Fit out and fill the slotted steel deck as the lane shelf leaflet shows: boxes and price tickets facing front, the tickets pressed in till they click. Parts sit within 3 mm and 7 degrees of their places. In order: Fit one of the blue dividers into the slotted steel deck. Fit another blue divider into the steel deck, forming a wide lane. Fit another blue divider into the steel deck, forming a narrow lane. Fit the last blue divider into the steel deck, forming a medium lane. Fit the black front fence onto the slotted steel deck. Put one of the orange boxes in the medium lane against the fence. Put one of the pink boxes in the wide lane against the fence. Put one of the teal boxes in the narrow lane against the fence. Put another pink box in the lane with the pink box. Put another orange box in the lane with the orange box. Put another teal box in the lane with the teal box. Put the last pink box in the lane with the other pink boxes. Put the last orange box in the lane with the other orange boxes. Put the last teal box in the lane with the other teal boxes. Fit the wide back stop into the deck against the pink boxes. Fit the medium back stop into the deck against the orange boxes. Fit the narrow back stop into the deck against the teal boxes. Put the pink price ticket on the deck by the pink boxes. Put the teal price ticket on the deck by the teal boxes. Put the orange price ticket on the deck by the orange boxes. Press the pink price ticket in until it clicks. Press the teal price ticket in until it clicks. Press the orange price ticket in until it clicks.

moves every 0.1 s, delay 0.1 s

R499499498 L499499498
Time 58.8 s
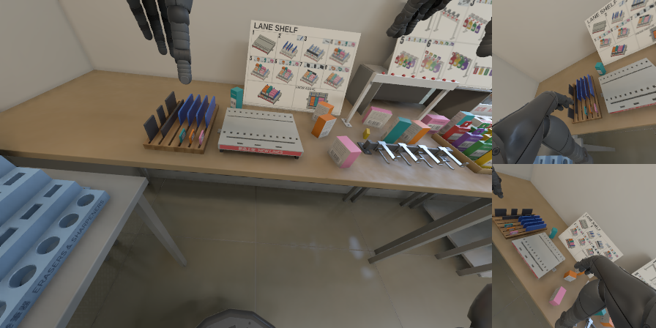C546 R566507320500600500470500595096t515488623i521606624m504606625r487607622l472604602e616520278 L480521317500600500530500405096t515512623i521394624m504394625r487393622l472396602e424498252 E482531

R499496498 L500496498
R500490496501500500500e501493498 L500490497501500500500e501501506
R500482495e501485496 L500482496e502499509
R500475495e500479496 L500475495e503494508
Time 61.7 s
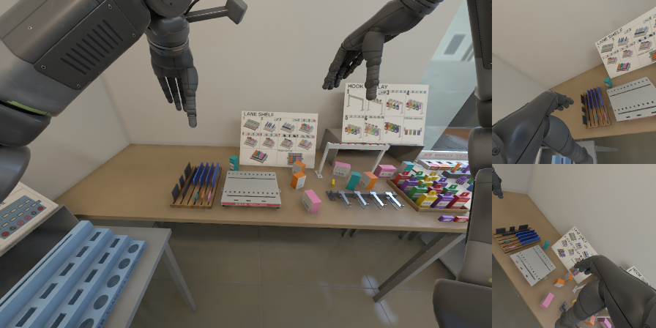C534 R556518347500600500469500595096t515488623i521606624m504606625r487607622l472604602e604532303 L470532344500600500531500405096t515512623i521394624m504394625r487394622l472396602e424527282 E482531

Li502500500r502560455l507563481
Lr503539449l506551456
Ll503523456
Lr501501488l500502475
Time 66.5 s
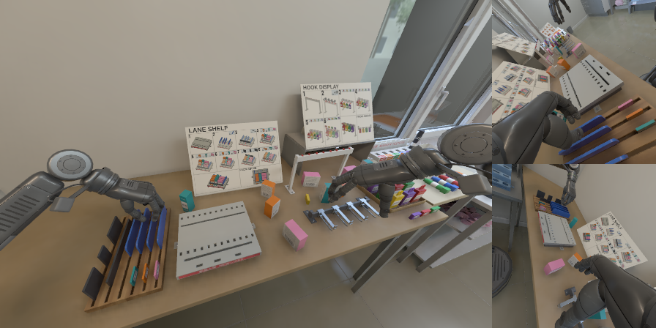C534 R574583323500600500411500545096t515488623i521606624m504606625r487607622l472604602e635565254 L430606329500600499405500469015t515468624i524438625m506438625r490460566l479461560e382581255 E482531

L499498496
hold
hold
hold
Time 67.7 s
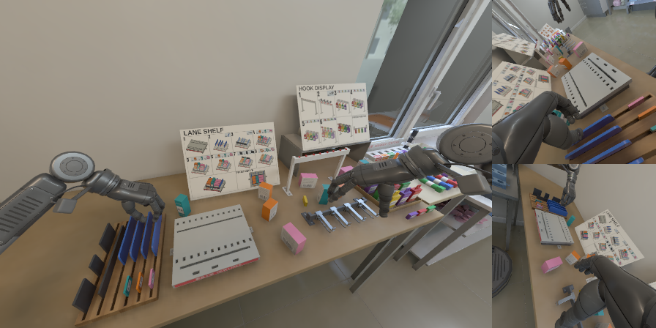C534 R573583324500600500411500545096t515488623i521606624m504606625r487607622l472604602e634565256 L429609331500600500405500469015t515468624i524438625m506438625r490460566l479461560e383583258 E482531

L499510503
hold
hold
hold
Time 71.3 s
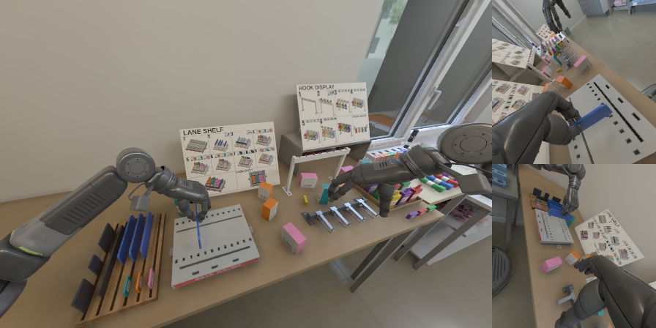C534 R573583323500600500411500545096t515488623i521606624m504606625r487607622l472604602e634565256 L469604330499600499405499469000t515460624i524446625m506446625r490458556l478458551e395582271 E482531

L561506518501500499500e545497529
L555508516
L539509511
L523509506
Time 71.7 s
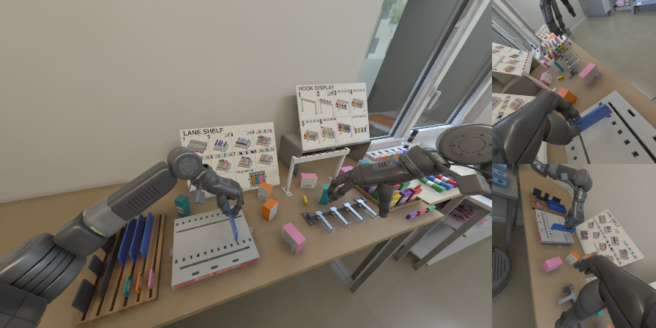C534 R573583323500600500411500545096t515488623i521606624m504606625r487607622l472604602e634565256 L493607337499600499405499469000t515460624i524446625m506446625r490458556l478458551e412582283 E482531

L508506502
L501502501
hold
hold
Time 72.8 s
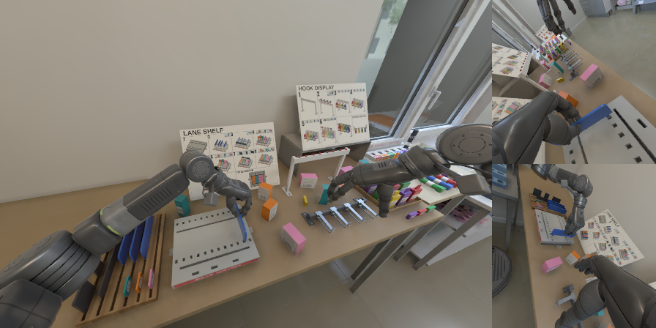C534 R573583323500600500411500545096t515488623i521606624m504606625r487607622l472604602e634565256 L497609338500600499405500469000t515460624i524446625m506446625r490458556l478458551e417583285 E482531

L497507498502500497500
L497510498
L498509499
L499508500
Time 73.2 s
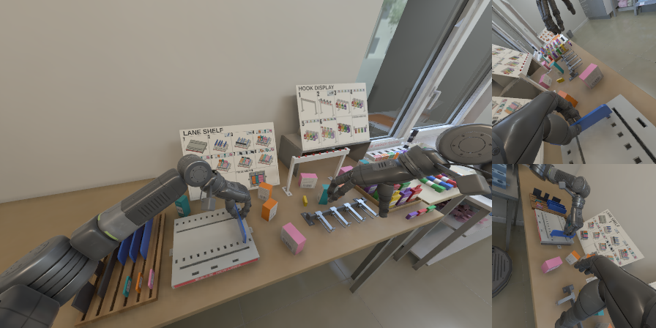C534 R573583323500600500411500545096t515488623i521606624m504606625r487607622l472604602e634565256 L496612338502600501405503469000t515460624i524446625m506446625r490458556l478458551e415585283 E482531

L500507500
L500505499
hold
hold
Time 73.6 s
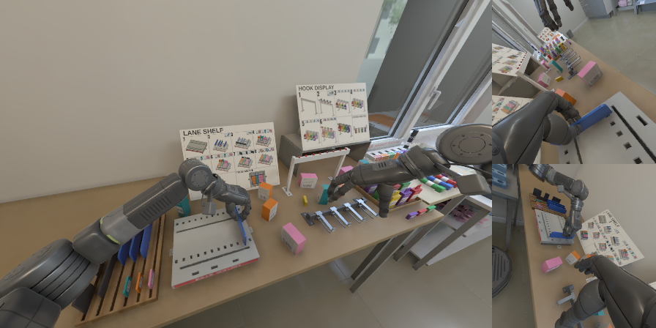C534 R573583323500600500411500545096t515488623i521606624m504606625r487607622l472604602e634565256 L497615338502600501405503469000t515460624i524446625m506446625r490458556l478458551e416587283 E482531

hold
Lt502484494i498508497m500508496r500499500
Lt501495498i499503499m500503499
Lt500501500i500499500m500499500r500501500
Lt500501500r500501500
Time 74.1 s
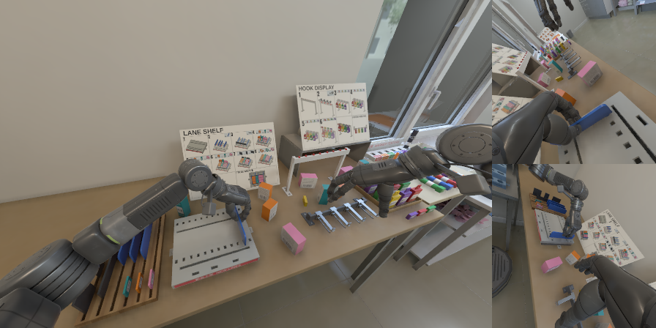C534 R573583323500600500411500545096t515488623i521606624m504606625r487607622l472604602e634565256 L496615338502600501405503469001t515462624i524446625m507446625r490457556l478458551e416587283 E482531

Lt500501500i500498500m500498500
Lt500502500i500497500m500497500
Lt500505500i500494500m500494500r500500501l500501501
Lt500506500m500494500r500502503l501502503
Lt500504500i500496500m500496500r500501506l500502505
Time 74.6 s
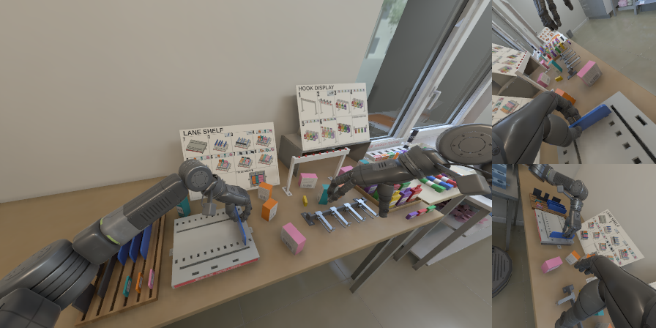C534 R573583323500600500411500545096t515488623i521606624m504606625r487607622l472604602e634565256 L497615338502600501405502469008t515464624i524442625m506442625r490458556l478459551e416587283 E482531

Ll500501503
L499497500r500500503l500500502
L499491500r500500502l501500502
L498482499r500500502
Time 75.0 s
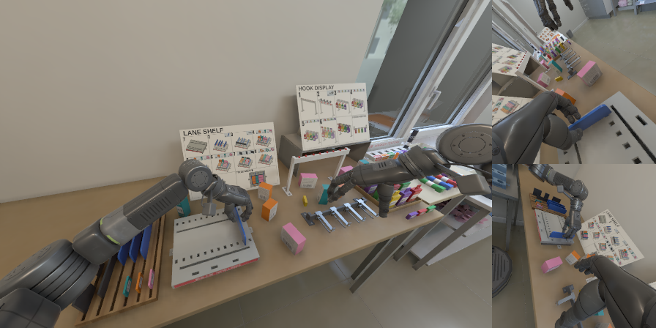C534 R573583323500600500411500545096t515488623i521606624m504606625r487607622l472604602e634565256 L496615338502600501405502469015t515468624i524438625m506438625r490459562l478461555e416587283 E482531

L493470498
L484462498r500500502l500500502
L466467497r500500502
L448480494l500500502
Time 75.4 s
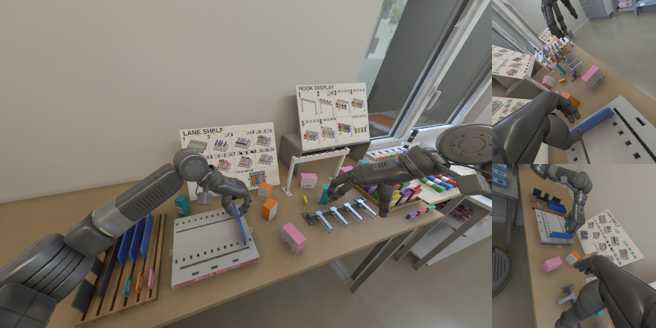C534 R573583323500600500411500545096t515488623i521606624m504606625r487607622l472604602e634565256 L494605338502600501405503469016t515468624i524438625m506438625r490460564l479461558e414582284 E482531

L435493493499500501500e460497478
L431497492e460498475
L432499493e464499474
L432499493e467500472
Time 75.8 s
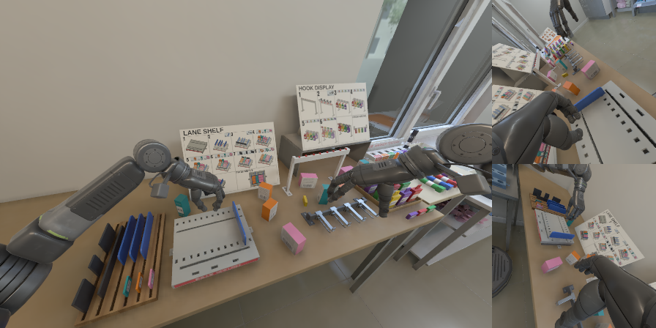C534 R573583323500600500411500545096t515488623i521606624m504606625r487607622l472604602e634565256 L471600335501600501405502469016t515468624i524438625m506438625r490460566l479461559e400580276 E482531

L432500493499501501500e471498473
L431500493
L433501493
L436505493499500501500
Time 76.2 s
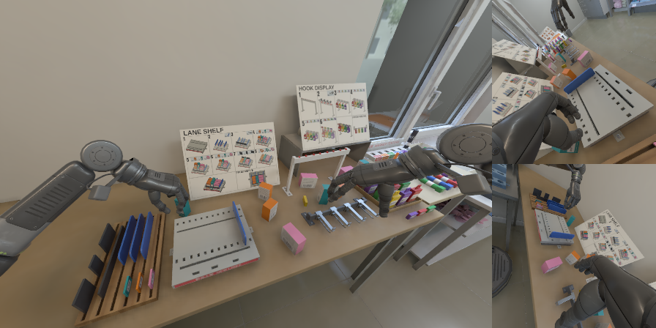C534 R573583324500600500411500545096t515488623i521606624m504606625r487607622l472604602e634565256 L444600333501600501405501470016t515468624i524438625m506438625r490460566l479461559e387580265 E482531

L449517494
L465529496
L482531498
L493524499
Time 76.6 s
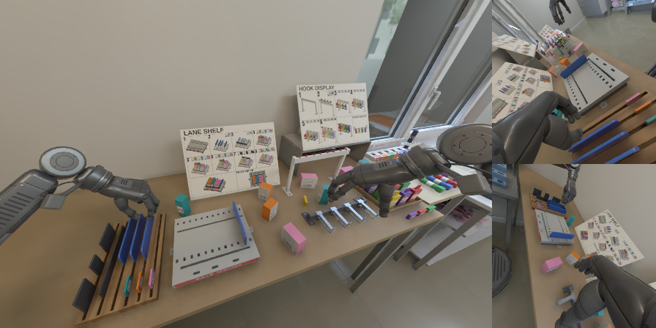C534 R573583324500600500411500545096t515488623i521606624m504606625r487607622l472604602e635565256 L424606331501600500405500470016t515469624i524438625m506438625r490460566l479461560e382582256 E482531

L499513500
hold
hold
hold
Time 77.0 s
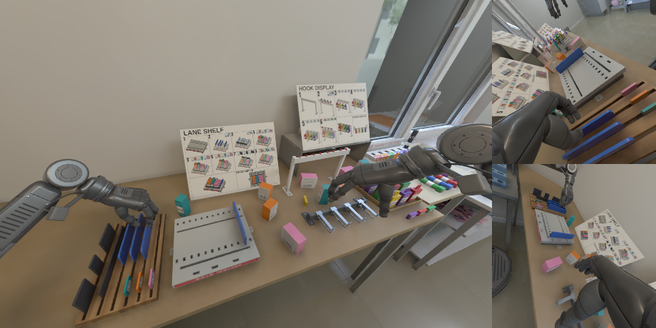C534 R573583324500600500411500545096t515488623i521606624m504606625r487607622l472604602e634565256 L422613331500600500405500470016t515469624i524438625m506438625r490460566l479461560e382585255 E482531

L499509499
L499518499
L499522499500499500500
L499517500t500497500i500503500m500503500e499504496
L499510500t500495500i500505500m500505500
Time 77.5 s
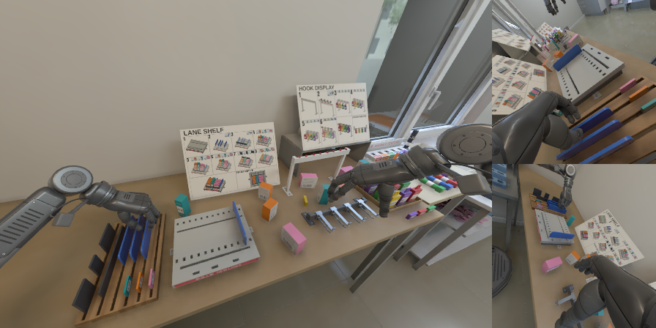C534 R573583324500600500411500545096t515488623i521606624m504606625r487607622l472604602e634565256 L422618330500600500405500469016t515469624i524438625m506438625r490460566l479461560e382587254 E482531

Lt500495500m500505500
Lt500495500i500505500m500505500
Lt500495500i500505500m500505500
Lt500496500i500505500m500505500
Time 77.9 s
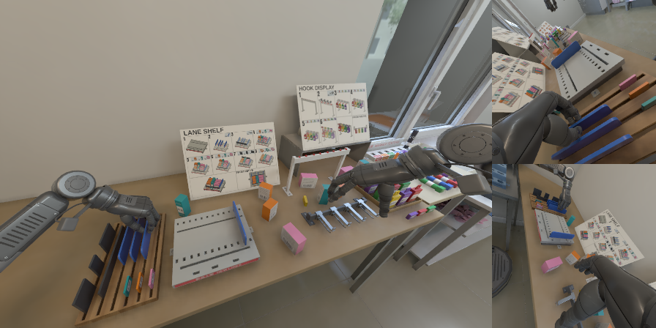C534 R573583324500600500411500545096t515488623i521606624m504606625r487607622l472604602e634565256 L422621331500600500405500469005t515463624i524443625m506443625r490460566l479461560e382587253 E482531

Lt500499500i500504500m500501500
Lt501491497i499503499m500504498r500500499l500500499
Lt502482493i498506497m499507496r500500497l500500497
Lt503477490i497509495m499510494l501500497
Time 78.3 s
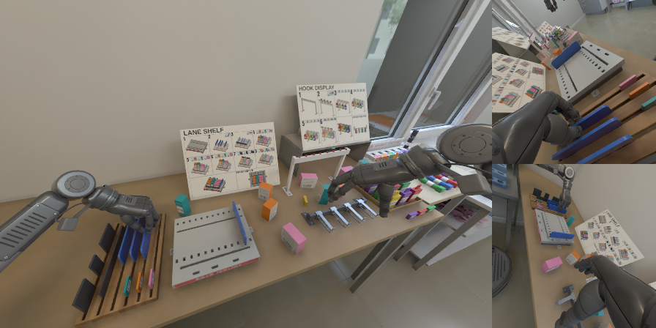C534 R573583324500600500411500545096t515488623i521606624m504606625r487607622l472604602e634565256 L422621331500600500405500469002t515463625i524446626m507445626r490460566l479461559e382587253 E482531

Lr500500497
Li498511495m499511494r500500497l501499498
Ll500500498
L499495499t502480492r500500497l500500498
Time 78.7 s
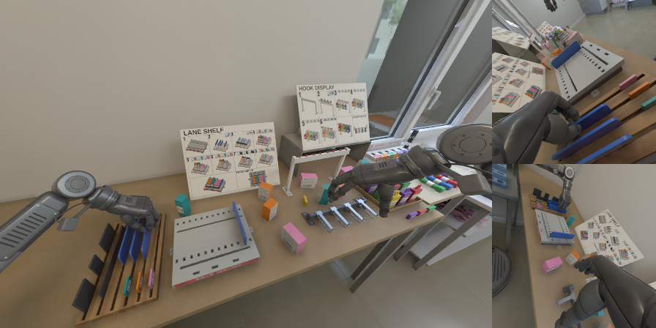C534 R573583324500600500411500545096t515488623i521606624m504606625r487607622l472604602e634565256 L422621331500600500405500469000t515460624i524446625m506446625r490460561l479460556e382587253 E482531

L500490499i497511496r500500497l500500498
L501481496
L502474490r499499497l500499498
L507466478
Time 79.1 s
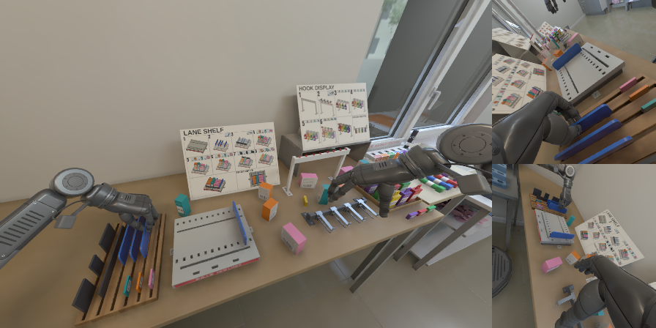C534 R573583323500600500411500545096t515488623i521606624m504606625r487607622l472604602e635565256 L423616330500600500405500469000t515460624i524446625m506446625r491460559l479460553e381585253 E482531

L516465468
L531473474r500499499l500499499
L544486489
L556498506
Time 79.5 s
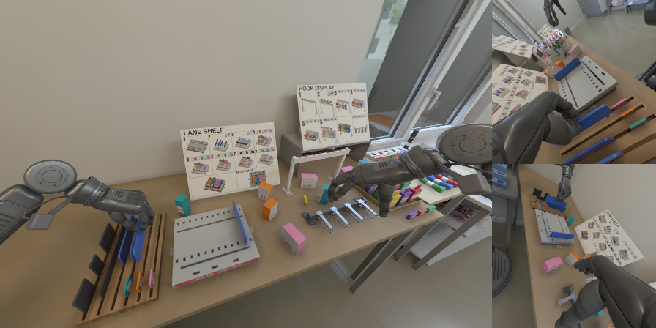C534 R573583324500600500411500545096t515488623i521606624m504606625r487607622l472604602e635565256 L429605321500600500405500469000t515461624i524446625m506446625r490459557l478459552e378583250 E482531

L562504515r500498499e525503535
L565507519e530503538
L565507518e534503538
L561507517e536504535
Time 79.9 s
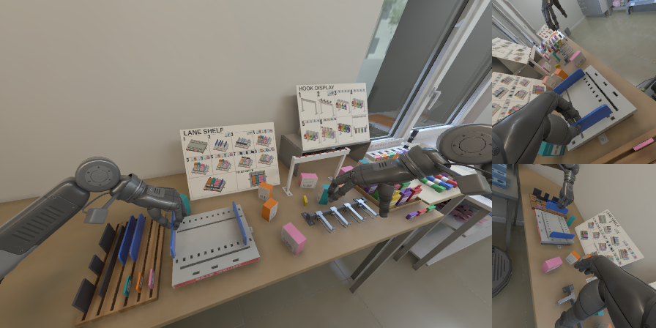C534 R573583324500600500411500545096t515488623i521606624m504606625r487607622l472604602e634565256 L453606325500600499405499469000t515460624i524446625m506446625r490457556l478459551e387584262 E482531

L555506515e534502530
L541505511
L526502507
L511500503
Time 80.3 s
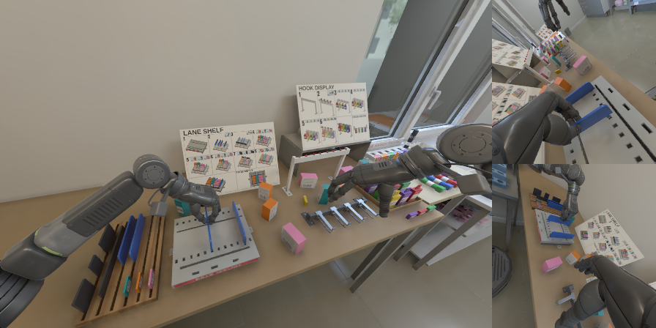C534 R573583323500600500411500545096t515488623i521606624m504606625r487607622l472604602e634565256 L475609331500600499405499469000t515460624i524446625m506446625r490457556l478459551e399585274 E482531

hold
hold
hold
hold
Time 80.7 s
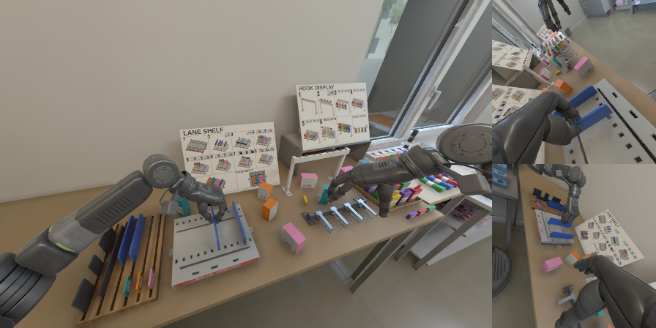C534 R573583323500600500411500545096t515488623i521606624m504606625r487607622l472604602e634565256 L478609332500600500405500469000t515460624i524446625m506446625r490457556l478459551e402585276 E482531

hold
hold
L499500500
hold
L499499500
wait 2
L498502499501500499500
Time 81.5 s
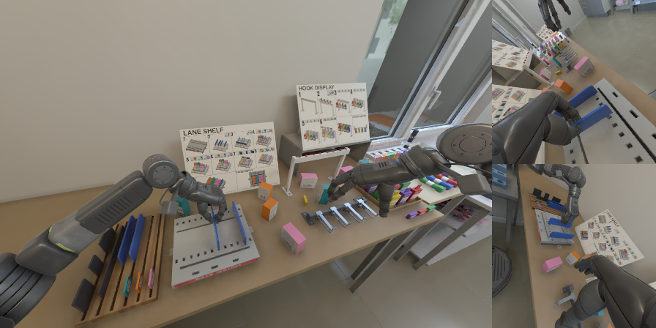C534 R573583323500600500411500545096t515488623i521606624m504606625r487607622l472604602e634565256 L478609332500600500405500469000t515460624i524446625m506446625r490457556l478459551e402585276 E482531

L497505498502500497500
L497508498
L499509499
L500509499
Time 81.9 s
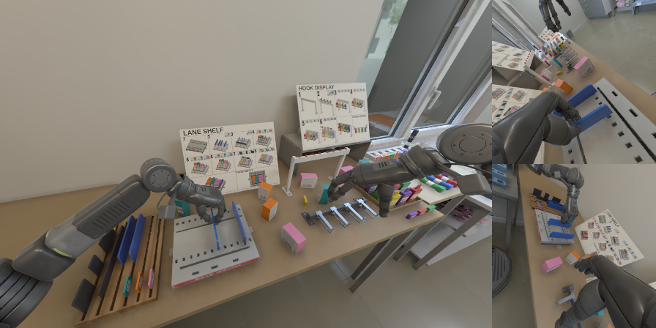C534 R573583323500600500411500545096t515488623i521606624m504606625r487607622l472604602e634565256 L477611332502600501405503469000t515460624i524446625m506446625r490457556l478459551e400587274 E482531

L500507500
L499504500
hold
hold
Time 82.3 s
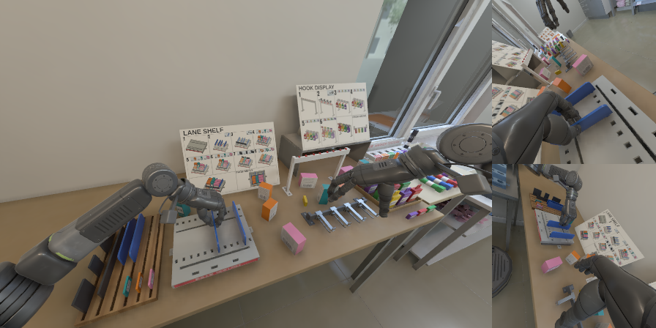C534 R573583323500600500411500545096t515488623i521606624m504606625r487607622l472604602e634565256 L477614332503600502405503469000t515460624i524446625m506446625r490457556l478459551e401589273 E482531

hold
Lt501489497i499506498m500505498
L499499499t501500500i500501500m500501500
Lt500501500i500499500m500499500
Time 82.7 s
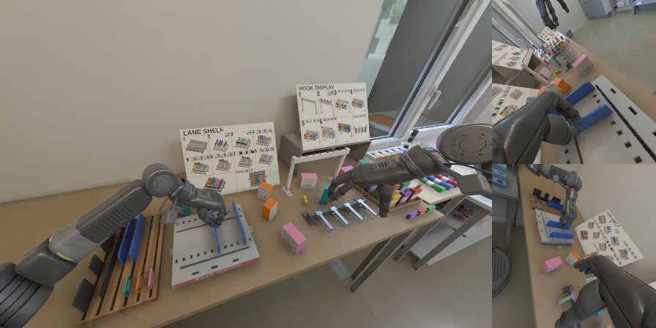C534 R573583323500600500411500545096t515488623i521606624m504606625r487607622l472604602e634565256 L477614332503600502405503469000t515461624i524446626m506446625r490457556l478459551e401589273 E482531

Lt500501500i500498500m500498500
Lt500501499i500497499m500498499
Lt500502500i500497500m500497500
Lt500506500i500494500m500494500r500502504l500501502
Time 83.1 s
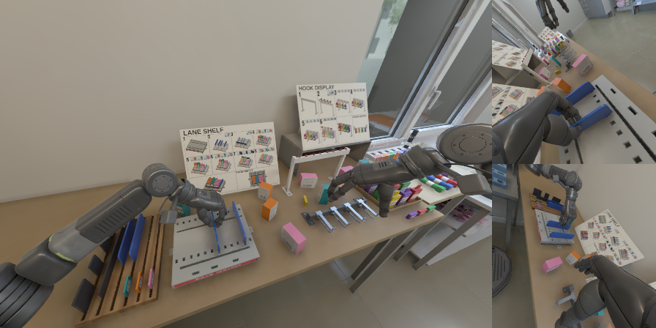C534 R573583323500600500411500545096t515488623i521606624m504606625r487607622l472604602e634565256 L477614332502600502405503469005t515463624i524443625m506443625r490457556l478459551e401589273 E482531

Lt500505500r500501503l501502505
Lr500502507l500501504
Lr500500504
L499495499r500500504l500500502
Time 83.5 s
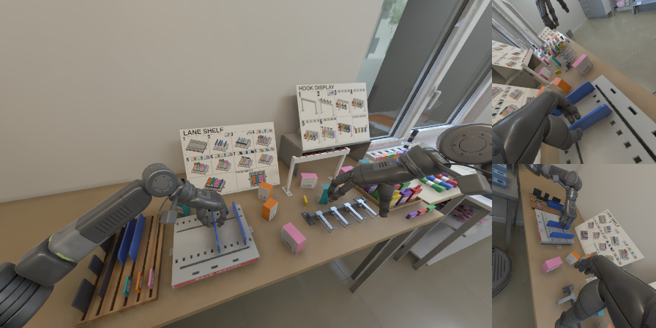C534 R573583323500600500411500545096t515488623i521606624m504606625r487607622l472604602e634565256 L477614332502600502405503469015t515468624i524438625m506438625r490459561l478460555e401589273 E482531

L499488499r500500502
L496476499m500501500r500500502
L489463499500500500500l500500502
L474462499r500501501
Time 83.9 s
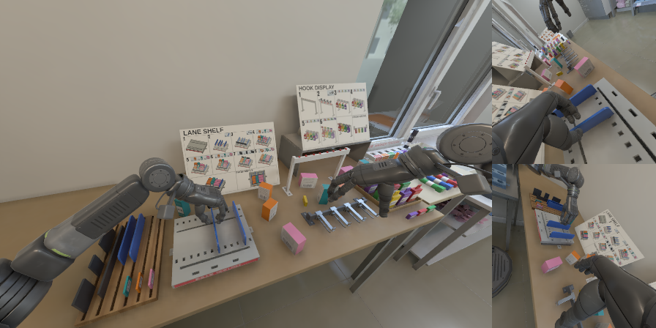C534 R573583323500600500411500545096t515488623i521606624m504606625r487607622l472604602e634565256 L476606332502600501405503469015t515468624i524438626m506438625r490459564l478460557e400585274 E482531

L455474497499500501500r500501501
L439488496
L432496496r500501501
L430499496l501501501
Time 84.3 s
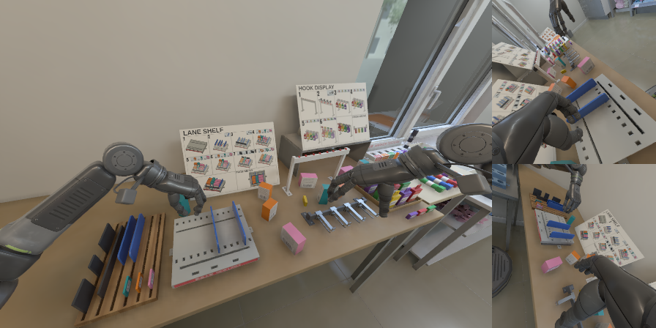C534 R573583323500600500411500545096t515488623i521606624m504606625r487607622l472604602e634565256 L455599331502600501405502469015t515468624i524438626m506439625r490460565l478460559e390581267 E482531

L431500495499500501500r500500501e475494474
L432500495e478492476
L432501496499500502500e482492478
L441511496e487499481
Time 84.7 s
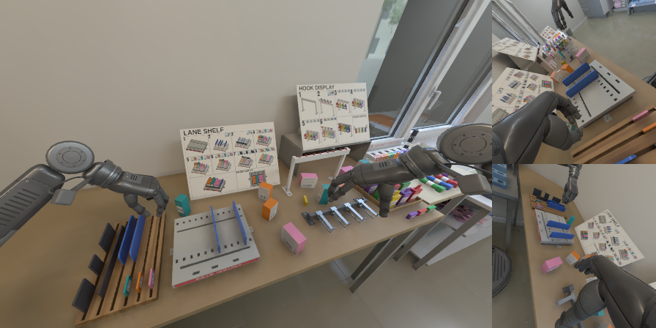C534 R573583323500600500411500545096t515488623i521606624m504606625r487607622l472604602e634565256 L431599329501600500405501469015t515468624i524438626m506439625r490460566l479461560e383580259 E482531

L457526497e492507484
L474534498e496512488
L488529499
L497518500
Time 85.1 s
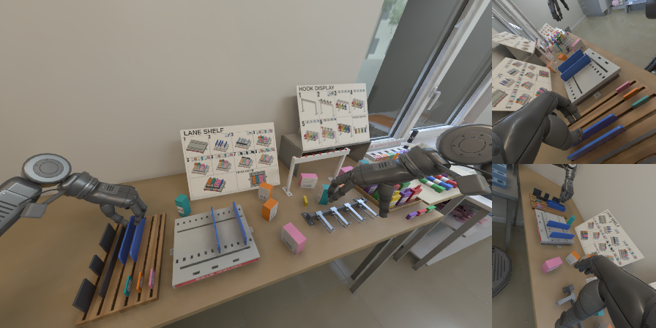C534 R573583324500600500411500545096t515488623i521606624m504606625r487607622l472604602e635565256 L416609328500600500405500469015t515468624i524438626m506439625r490460566l479461560e379582252 E482531

L500508499
hold
hold
hold
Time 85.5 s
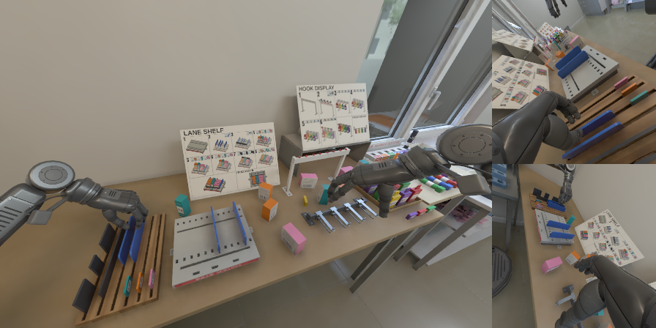C534 R573583324500600500411500545096t515488623i521606624m504606625r487607622l472604602e634565256 L416613328500600500405500469015t515468624i524438626m506439625r490460566l479461560e379584251 E482531

L499504500
L499510500
L499516500
L500518500500501500500
L500516500
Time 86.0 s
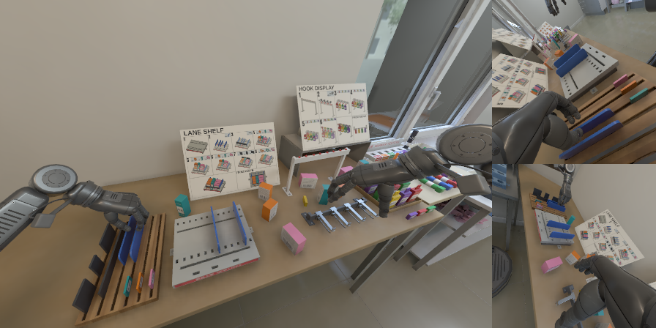C534 R573583324500600500411500545096t515488623i521606624m504606625r487607622l472604602e634565256 L416616328500600500405500469015t515468624i524438626m506439625r490460566l479461560e379585251 E482531

L500512500t500498500i500503500m500503500
Lt500496500i500505500m500505500
L499501500t500496500i500506500m500505500
Lt500496500i500506500m500506500
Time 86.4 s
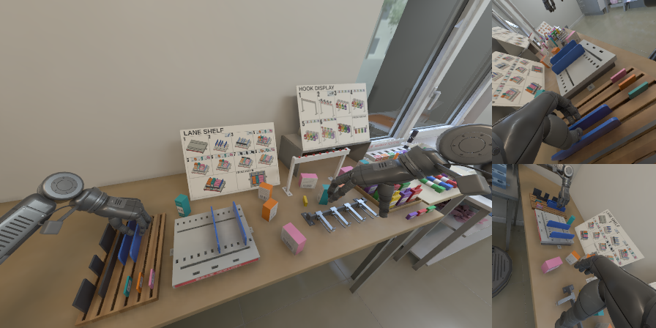C534 R573583324500600500411500545096t515488623i521606624m504606625r487607622l472604602e635565256 L416621329500600499405499470011t515467624i524440626m506441626r490460566l479461560e380588251 E482531

Lt500496500i500506500m500505500
Lt500496500i500506500m500506500
Lt500497499i499502499m500502499
Lt501489496i498505497m500505497r500500498l500499498
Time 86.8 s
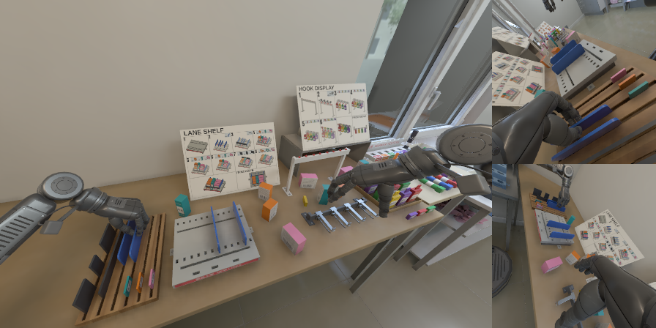C534 R573583324500600500411500545096t515488623i521606624m504606625r487607622l472604602e635565256 L416621329500600500405500469002t515464625i524446626m506446626r490460566l479461560e380588251 E482531

Lt502481492i498508496m499508495r500500497l501500497
Lt503479492i498509496m499509495
Li498510496m499510494r500500497l501500497
Lr500500497
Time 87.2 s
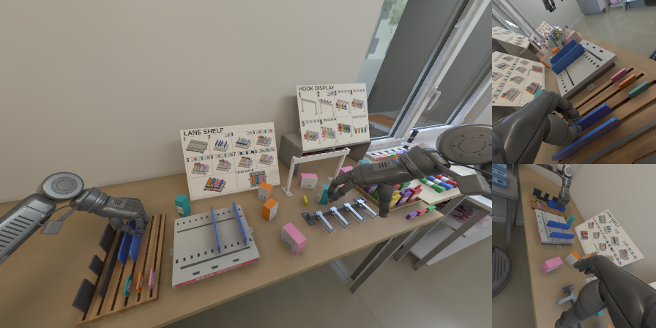C534 R573583324500600500411500545096t515488623i521606624m504606625r487607622l472604602e635565256 L416621329500600500405499470000t515462624i524447625m506447625r490460564l479461557e380588251 E482531

Ll500500498
L499495499t502480492m499510495r500500497l500500498
L499490499
L501480500r500500497l500499498
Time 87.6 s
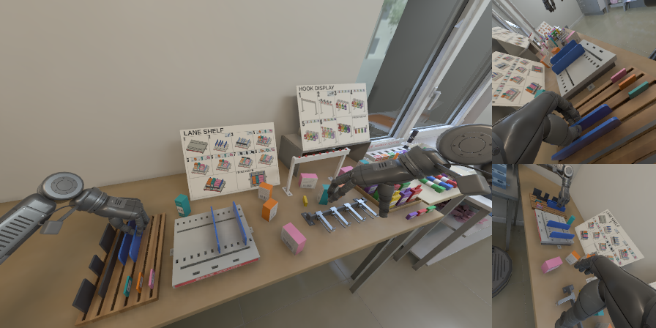C534 R573583324500600500411500545096t515488623i521606624m504606625r487607622l472604602e635565256 L416621329500600500405499470000t515462624i524447625m507447625r491460561l479461555e380587251 E482531

L506473500
L523467500
L541467500r499499498l500499498e505489515
L557475500e510493519
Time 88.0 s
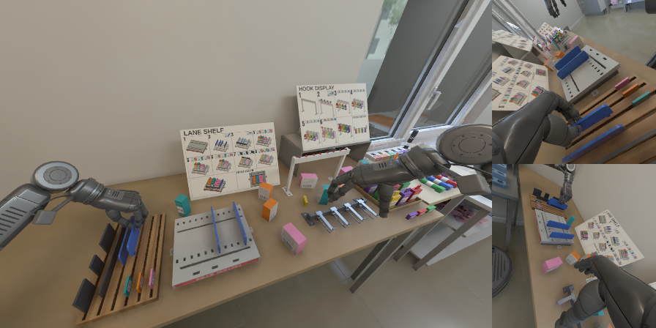C534 R573583324500600500411500545096t515488623i521606624m504606625r487607622l472604602e635565256 L421610329500600500405500469000t515462624i524447625m507447625r491460558l479460553e381583255 E482531

L564485500e515498522
L569494500r500498499l500499500e520503524
L567500500e522504525
L564504500
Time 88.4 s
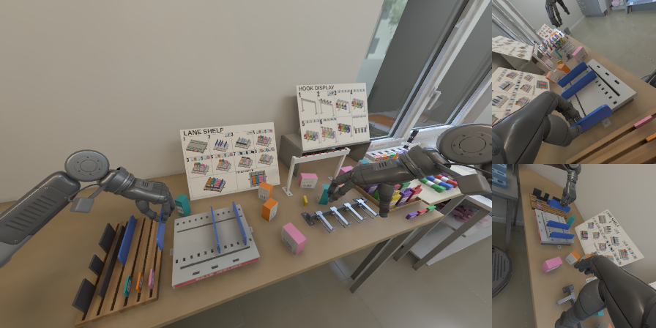C534 R573583324500600500411500545096t515488623i521606624m504606625r487607622l472604602e634565256 L443605329499600500405499470000t515462624i524447625m507447625r490459556l478459551e386583261 E482531

L557507500
L540509500
L522511499
L508508499
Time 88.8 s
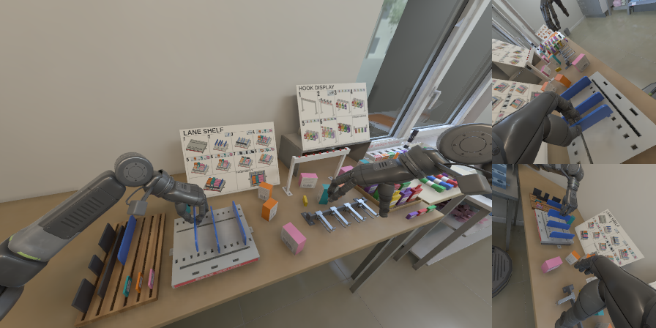C534 R573583323500600500411500545096t515488623i521606624m504606625r487607622l472604602e634565256 L466607329499600499405499470000t515462624i524447625m507447625r490458556l478458551e395585270 E482531

hold
L499499500501500499500
L499499500
hold
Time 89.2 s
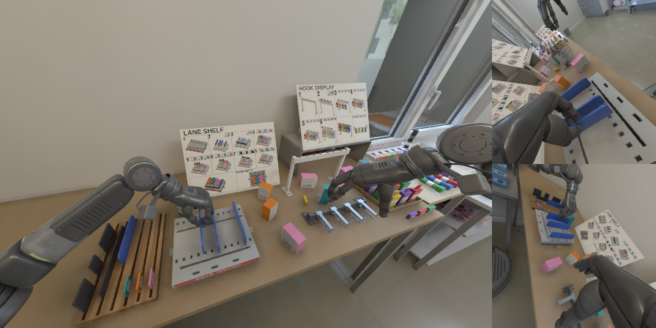C534 R573583323500600500411500545096t515488623i521606624m504606625r487607622l472604602e634565256 L468609329500600500405500469000t515462624i524447625m507447625r490458556l478458551e396586270 E482531

L499501499501500499500
L498503499502499498500
L498507499502498498500
L499509499
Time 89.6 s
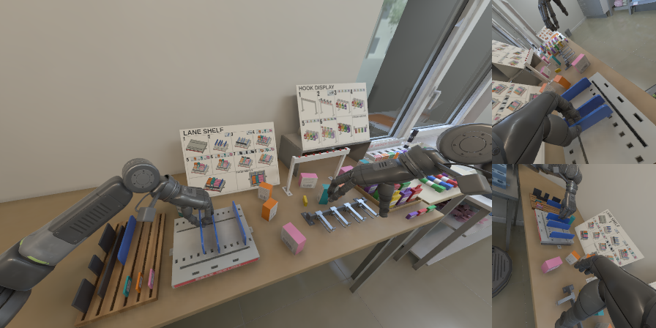C534 R573583323500600500411500545096t515488623i521606624m504606625r487607622l472604602e634565256 L468610329502600502405502469000t515462624i524447625m507447625r490458556l478458551e395588269 E482531

L499510499
L499508500
L499506500
L499503499
